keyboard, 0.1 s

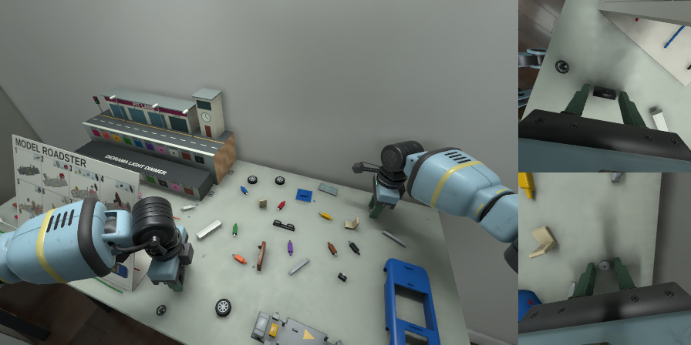R 351 559 451, 0 100 1, 29 -1 96, 34. L -188 553 249, 1 100 0, -1 0 100, 53. Base. Head 0 42. Camera 574, 0 67 74, 100 0 0

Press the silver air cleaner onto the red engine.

-
